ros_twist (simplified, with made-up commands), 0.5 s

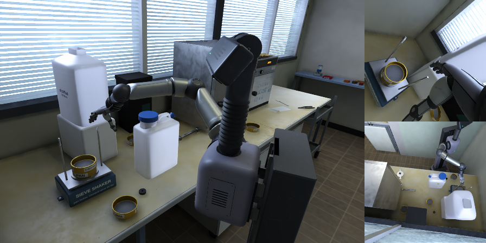R 606 -144 318, 4 0 -100, 99 -11 4, 81, tips 13 -29 91, 18 107 92, 3 109 92, -11 109 90. Base. Camera -13 575 769, 31 -86 -41, -93 -36 5

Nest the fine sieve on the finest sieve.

twist: {linear: {x: -0.098, y: -0.064, z: 0.085}, angular: {x: 0.00, y: 0.01, z: -0.06}}
gripper: {position: 0.081}
thumb: {thumb_x: 0.000, thumb_y: 0.000, thumb_z: 0.000}
index: {index_x: 0.000, index_y: 0.000, index_z: 0.000}
middle: {middle_x: 0.000, middle_y: 0.000, middle_z: 0.000}
ring: {ring_x: 0.000, ring_y: 0.000, ring_z: 0.000}
cmd_vel: {linear: {x: 0.000, y: 0.000}, angular: {z: 0.000}}
